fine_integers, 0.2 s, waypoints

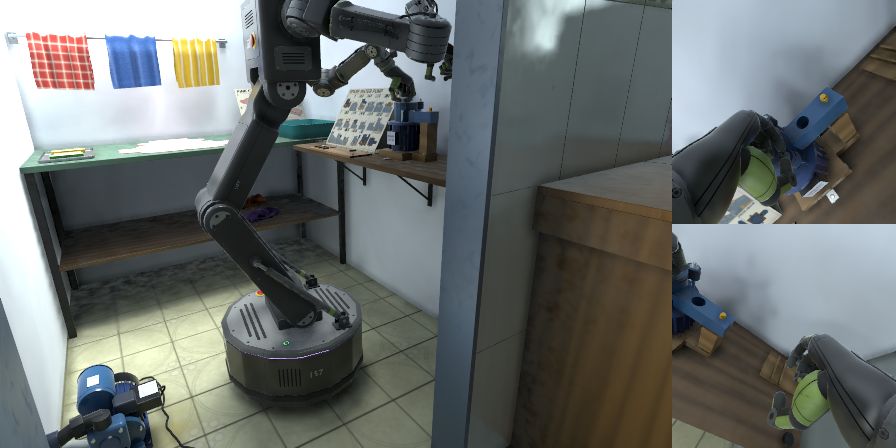R 473 -185 1035, 0 0 -100, 99 13 0, 23, tips 17 21 106, 17 73 107, 6 44 74, -10 40 66, -21 39 60. L 493 69 968, -1 1 -100, -100 5 1, 3, tips 18 -34 105, 19 -59 107, 7 -44 72, -10 -40 64, -21 -39 58. Base. Camera -329 -1296 1027, 35 88 -32, 93 -38 -3
47330,-18541,103535,20640,23636,27,2299,1676,2053,10615,1692,7319,10727,616,4385,7430,-962,3985,6586,-2093,3923,5990,49350,6924,96758,-21660,22700,248,251,1821,-3369,10542,1875,-5865,10657,654,-4375,7227,-978,-4025,6409,-2078,-3883,5801,0,0,0

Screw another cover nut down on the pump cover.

47303,-18458,103565,20628,23628,11,2362,1680,2046,10616,1655,7397,10760,617,4386,7440,-970,3995,6563,-2064,3919,5988,49413,7002,96711,-15288,27457,191,0,1836,-3980,10335,1952,-5265,10431,654,-4375,6939,-977,-4024,6119,-1999,-3881,5548,-4,8,3
